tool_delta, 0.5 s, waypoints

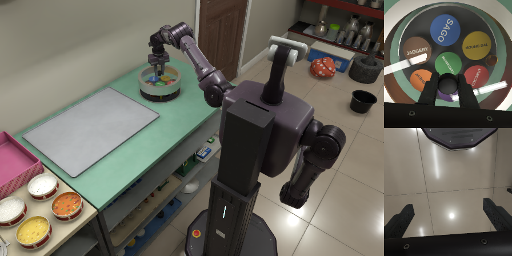R 563 1119 1050, 0 100 0, -80 0 61, 110. L -157 929 1494, 0 100 0, 89 0 46, 29. Base. Camera 1851, 2 67 74, 100 -3 0

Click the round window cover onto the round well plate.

R500500500 L501500529500500500490 B500500500
